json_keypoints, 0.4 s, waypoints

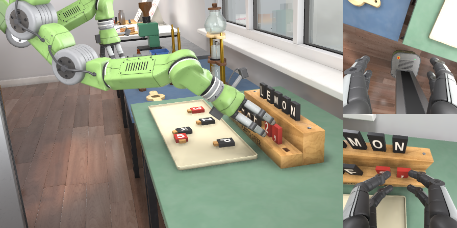R 552 -520 83, 73 -19 -65, -16 -98 11, 37, tips 18 -27 146, 18 26 147, -18 24 146, -18 -24 146. L 346 168 147, 6 -5 -100, 10 -99 5, 126, tips 18 74 147, 18 -74 147, -18 -74 147, -18 74 147. Base. Camera -14 -1406 460, 33 89 -31, 93 -36 -8
{"right": {"points": [464.5, -496.9, 161.3, 557.0, -491.9, 79.8, 548.0, -548.1, 86.2], "thumb": [18.3, -26.8, 146.3], "index": [18.4, 26.5, 146.8], "middle": [-18.4, 24.3, 145.9], "ring": [-18.4, -24.2, 146.0]}, "left": {"points": [338.9, 173.9, 266.8, 352.9, 95.7, 150.9, 338.8, 240.9, 143.4], "thumb": [18.4, 74.0, 146.6], "index": [18.4, -74.1, 146.5], "middle": [-18.4, -74.1, 146.5], "ring": [-18.4, 74.1, 146.5]}, "base": [0.0, 0.0, 0.000]}

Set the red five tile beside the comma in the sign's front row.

{"right": {"points": [460.5, -432.3, 197.1, 506.0, -434.0, 82.2, 520.1, -487.6, 104.0], "thumb": [18.3, -28.1, 146.8], "index": [18.4, 27.5, 146.8], "middle": [-18.4, 27.2, 146.3], "ring": [-18.4, -27.3, 146.3]}, "left": {"points": [338.6, 175.1, 266.7, 352.7, 96.6, 151.0, 338.6, 241.8, 143.1]}, "base": [-0.1, 0.4, 0.000]}
